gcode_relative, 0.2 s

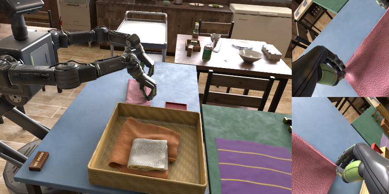R 638 11 49, -5 -2 -100, 97 22 -5, 0, tips 15 44 121, 21 59 125, 4 55 123, -12 54 122, -28 56 109. L 602 238 48, -6 2 -100, -97 22 6, 0, tips 15 -41 123, 21 -57 126, 4 -54 124, -12 -50 122, -28 -52 109. Base. Camera 741 -1005 667, -9 85 -52, 99 13 5

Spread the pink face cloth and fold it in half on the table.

T1 G91 G1 X6.8 Y1.2 Z-13.2 A0.2 B1.1 C0.0 S0.0
T2 G91 G1 X7.1 Y2.3 Z-13.2 A0.4 B1.6 C0.0 S0.0
